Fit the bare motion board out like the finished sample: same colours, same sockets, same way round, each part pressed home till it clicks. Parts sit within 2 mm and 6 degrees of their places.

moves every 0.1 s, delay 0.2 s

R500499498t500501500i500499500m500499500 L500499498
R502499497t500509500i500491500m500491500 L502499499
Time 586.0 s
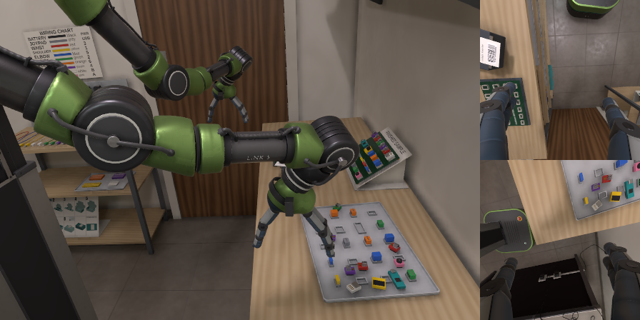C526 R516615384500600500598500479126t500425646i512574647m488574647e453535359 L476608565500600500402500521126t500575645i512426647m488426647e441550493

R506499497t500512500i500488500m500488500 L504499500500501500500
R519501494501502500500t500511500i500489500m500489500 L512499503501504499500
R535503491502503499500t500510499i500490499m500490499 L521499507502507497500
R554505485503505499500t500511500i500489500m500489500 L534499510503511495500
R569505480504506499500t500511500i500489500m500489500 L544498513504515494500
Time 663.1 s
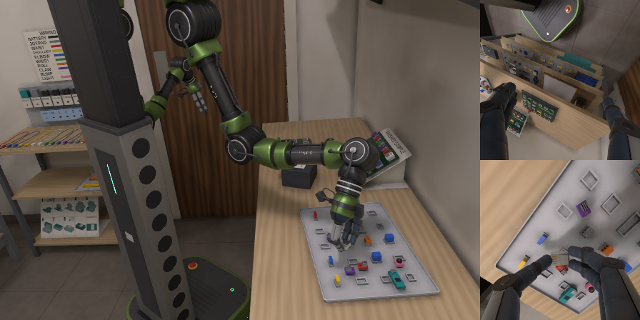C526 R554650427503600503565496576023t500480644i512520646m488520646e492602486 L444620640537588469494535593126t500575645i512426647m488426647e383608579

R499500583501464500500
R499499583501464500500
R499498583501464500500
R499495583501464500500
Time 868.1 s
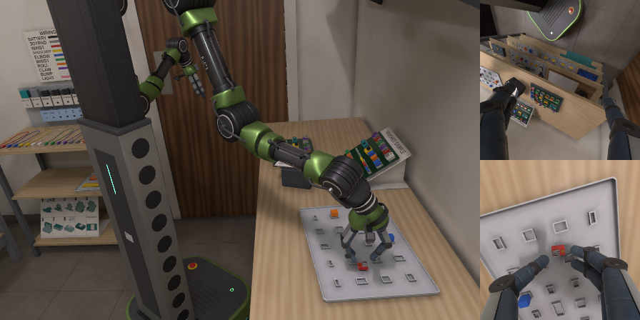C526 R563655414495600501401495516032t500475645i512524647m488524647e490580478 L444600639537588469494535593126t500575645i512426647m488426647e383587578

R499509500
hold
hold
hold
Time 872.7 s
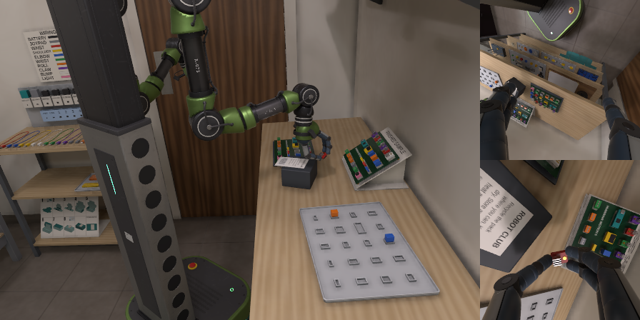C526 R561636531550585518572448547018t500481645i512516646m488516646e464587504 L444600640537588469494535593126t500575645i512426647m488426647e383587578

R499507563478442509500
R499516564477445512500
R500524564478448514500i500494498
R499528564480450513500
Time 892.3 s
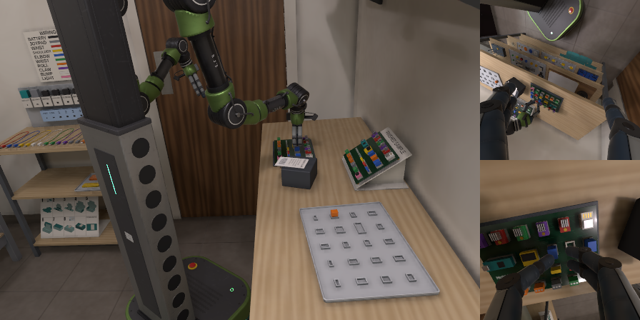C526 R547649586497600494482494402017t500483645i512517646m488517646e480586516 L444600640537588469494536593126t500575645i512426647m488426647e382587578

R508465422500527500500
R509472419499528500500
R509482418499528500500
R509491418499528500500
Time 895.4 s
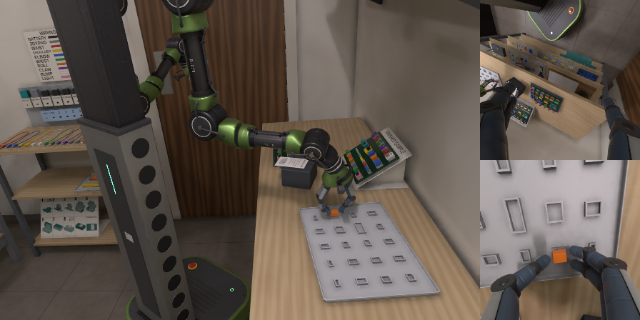C526 R559658472495600500400495500028t500477645i512522646m488522646e466587504 L444600640537588469494535593126t500575645i512426647m488426647e383587578

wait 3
Rt500503500i500496500m500496500
Rt500504500m500495500
Rt500504500i500496500
Rt500504500i500496500m500495500
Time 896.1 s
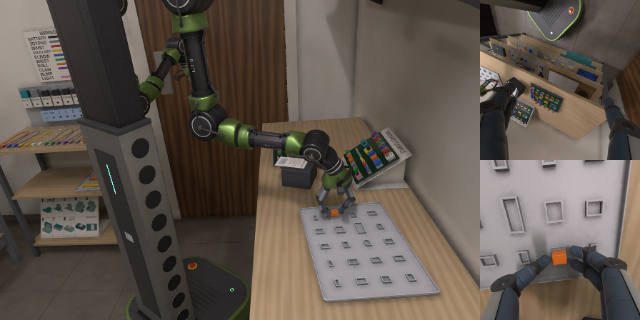C526 R559659472495600500400495500028t500477645i512522646m488522646e466587504 L444600640537588469494535593126t500575645i512426647m488426647e383587578

Rt500504500i500496500m500496500
Rt500502500i500499500m500498500
Rt500505498i500496499m500496498
Rt500509496i500493497m500493497
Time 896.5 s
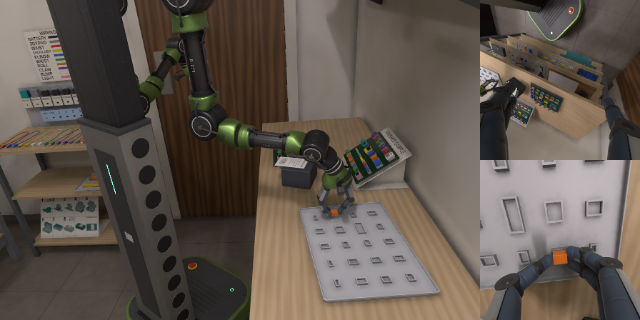C526 R559659472495600500400495500018t500482645i512517646m488517647e466587504 L444600640537588469494535593126t500575645i512426647m488426647e383587578

Rt500510496m500492497
Ri500492497m500492497
Rt500509497
hold
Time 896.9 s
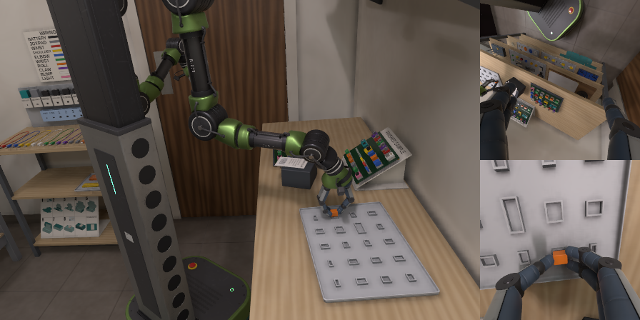C526 R559659472495600500400495500015t500483644i512516646m488516646e466587504 L444600640537588469494535593126t500575645i512426647m488426647e383587578

R499497499i500493498
R499487499
R499476500
R500473503500496500500
R500478507500490500500
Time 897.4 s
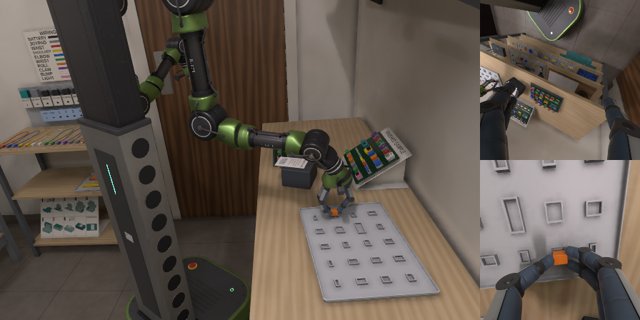C526 R559658472495600500400495500015t500484644i512516646m488516646e465587504 L444600640537588469494535593126t500575645i512426647m488426647e383587578

R502487514500479500500
R503493520500469500500
R504497527501458500500
R504499532501451500500
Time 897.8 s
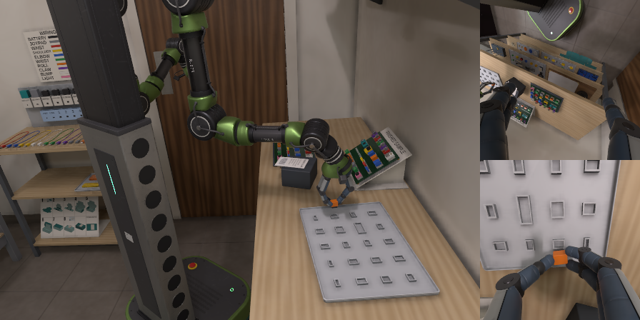C526 R559650474495600499401495489015t500484644i512516646m488516646e465587505 L444600640537588469494535593126t500575645i512426647m488426647e383587578

R504500536501446500500
R504499538501443500500
R503499538501442500500
R502498538500442500500
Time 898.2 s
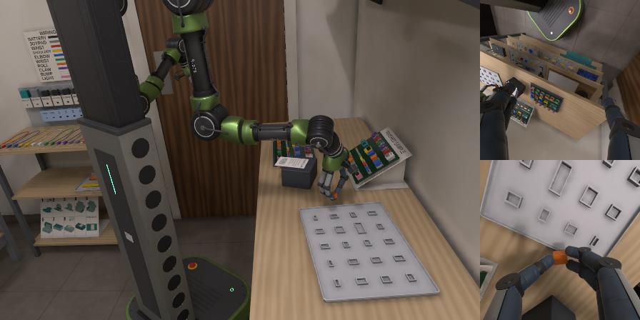C526 R561650485496600496421495439015t500484644i512516646m488516646e468587503 L444600640537588469494535593126t500575645i512426647m488426647e383587578

R502495537500443499500
R501491537499444498500
R499487537498446495500
R498483537496447491500
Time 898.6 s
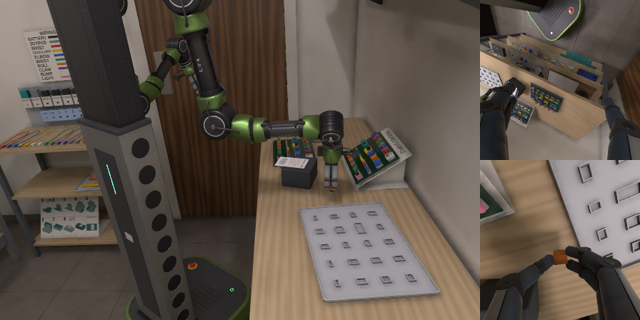C526 R563649498500600494479494402015t500484644i512516646m488516646e475587502 L444600640537588469494535593126t500575645i512426647m488426647e383587578

R496482537495449487500
R495482537493450483500
R494482536492450480500
R494482535491448478500
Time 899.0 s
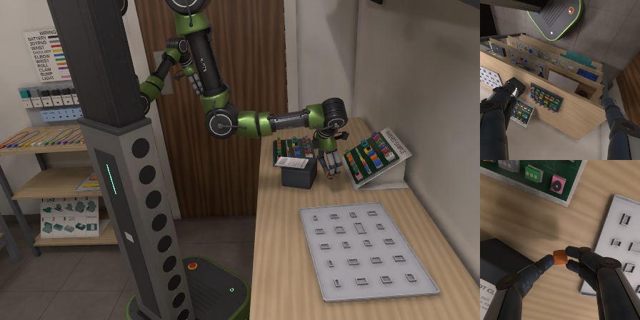C526 R563645511514599493542488410015t500484644i512516646m488516646e476587504 L444600639537588469494535593126t500575645i512426647m488426647e382587578

R494484534489445479500
R494487533487443480500
R494490532484441483500
R494492532483440485500
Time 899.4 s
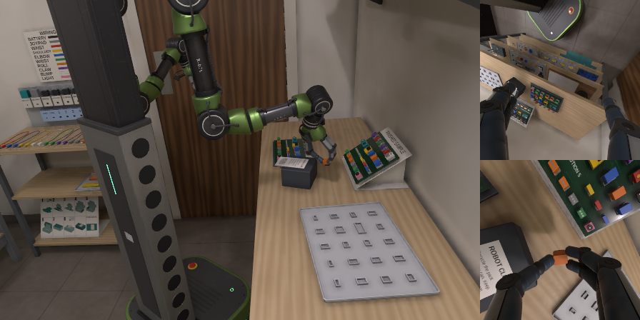C526 R562638524541591500580464453015t500484644i512516646m488516646e468587505 L444600640537588469494535593126t500575645i512426647m488426647e382587578

R494494531481439489500
R494496531479439492500
R494496531478439496500
R493498531476440499500
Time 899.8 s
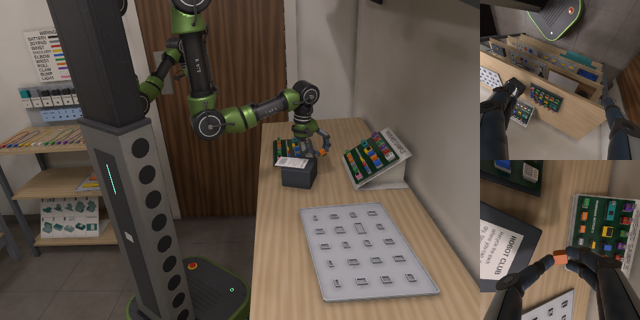C526 R561635535552584517581446523015t500484644i512516646m488516646e464587504 L444600640537588469494535593126t500575645i512426647m488426647e383587578

R493500532476441504500
R492502533475443507500
R492505534476446510500
R490510535478449511500
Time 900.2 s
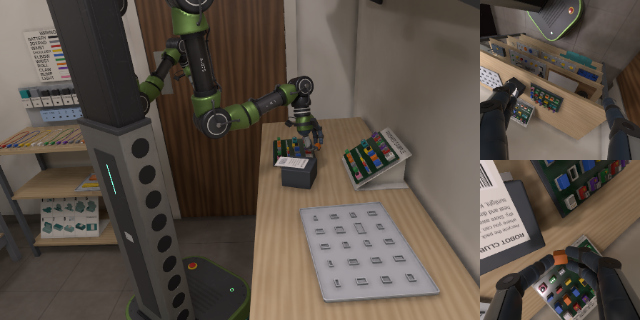C526 R559635547537589526538460583015t500484644i512516646m488516646e469587506 L444600640537588469494535593126t500575645i512426647m488426647e383587578

R490516535481451511500
R489520534484451510500
R487521533488450508500
R486519533491449506500
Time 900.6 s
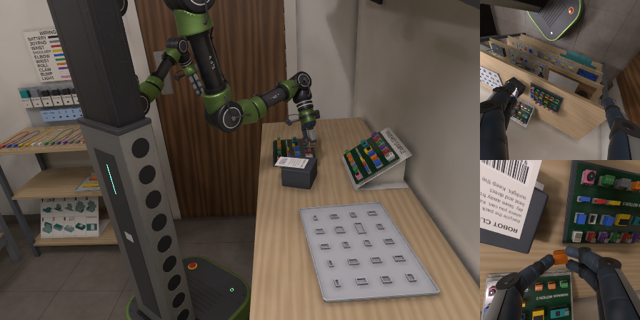C526 R556638559511598516482487597015t500484644i512516646m488516646e478586514 L444600640537588469494535593126t500575645i512426647m488426647e382587578

R485515532495447503500i500492497m500492498
R485511531498446501500
R486506528500449500500
R487503525501454500500
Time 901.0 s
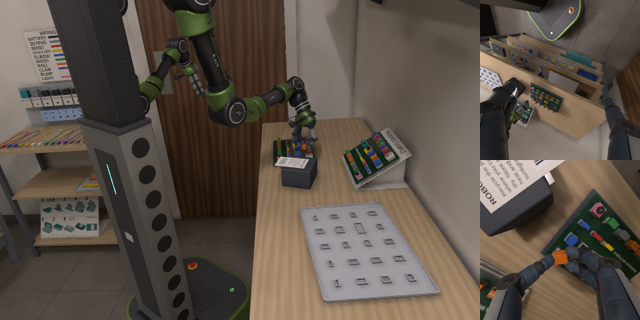C526 R551646571496600504429494570015t500484644i512516646m488516646e480585519 L444600640537588469494535593126t500575645i512426647m488426647e382587578

R490504519501465500500
R492508513501475500500
R495512506501486500500
R497515502
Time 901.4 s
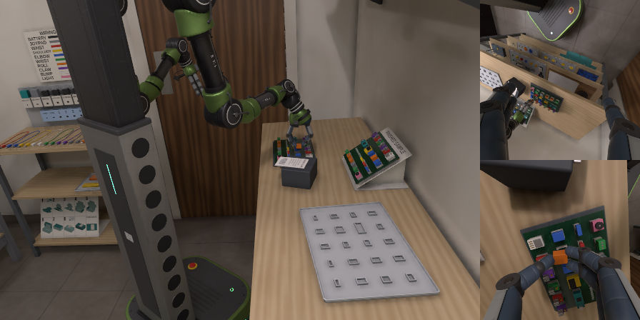C526 R547648580494600500402494521015t500484644i512516646m488515646e477586518 L444600640537588469494535593126t500575645i512426647m488426647e382587578

R499511500
hold
R500501500501500499500
hold
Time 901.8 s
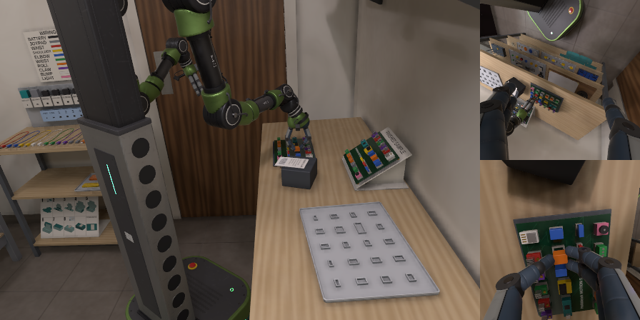C526 R546652582494600500401494509015t500484644i512516646m488515646e476586518 L444600640537588469494535593126t500575645i512426647m488426647e382587578

R499499499
R499499499500500500500
hold
hold
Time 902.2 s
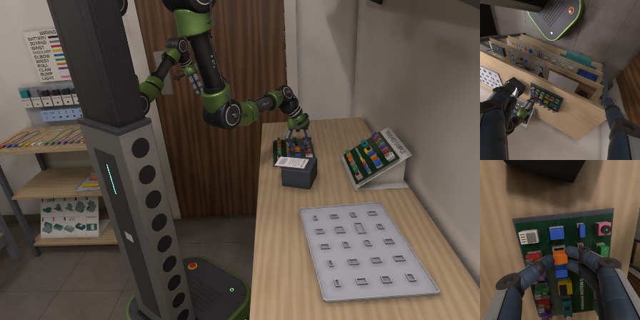C526 R546653582495600501401494508015t500484644i512516646m488515646e476586517 L444600640537588469494535593126t500575645i512426647m488426647e382587578

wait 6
R501501500501500501500
R501503500502501502500
R501505500
R500506499
R500508499
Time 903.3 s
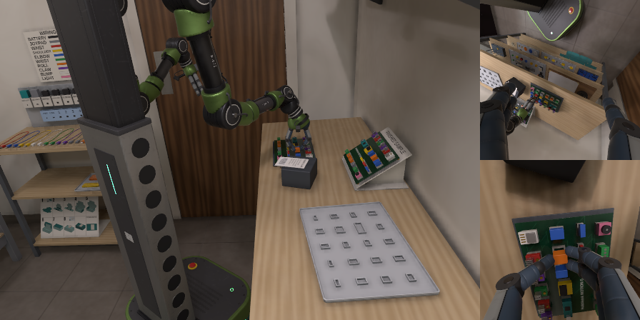C526 R546653582493600501401493509015t500484644i512516646m488515646e476586518 L444600640537588469494535593126t500575645i512426647m488426647e382587578

R500509499
R500510499
R500511499
hold
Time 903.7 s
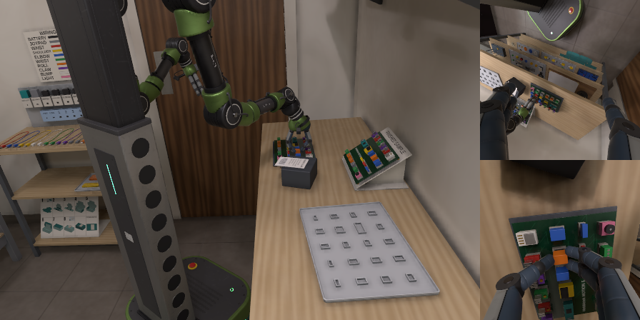C526 R546655582493600502401492509015t500484644i512516646m488515646e477586518 L444600640537588469494535593126t500575645i512426647m488426647e382587578

hold
R499503499t500506499i500491498m500491497
R499500498
R499499498
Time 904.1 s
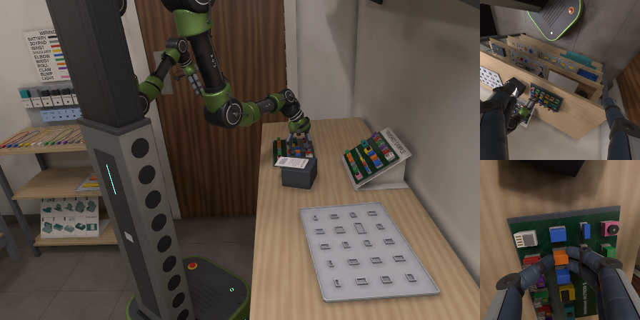C526 R547657582493600502401492509014t500485644i512517645m488516646e477586518 L444600640537588469494535593126t500575645i512426647m488426647e383587578

hold
hold
hold
R499500499t500504499i500496499m500496499
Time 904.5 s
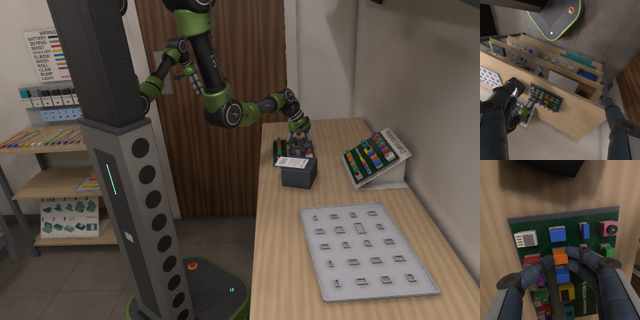C526 R546656582493600502401492509015t500484645i512516646m488515646e477586518 L444600640537588469494535593126t500575645i512426647m488426647e383587578

Rt500501500i500501500m500501500
R500498499t500499500i500502500m500502500
R500497499t500497500i500503500m500503500
R499494499t500497500i500503500m500503500
R499489499
R498479499i500501500
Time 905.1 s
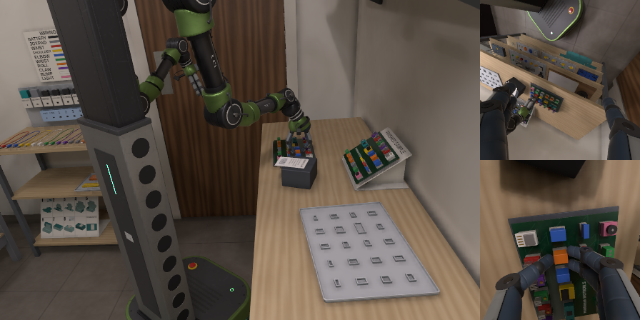C526 R547656582492600502401492509020t500482645i512519646m488518647e477586518 L444600640537588469494535593126t500575645i512426647m488426647e382587578

R498470500t500498500m500502500
R495463500
R491460500
R485460500t500499500
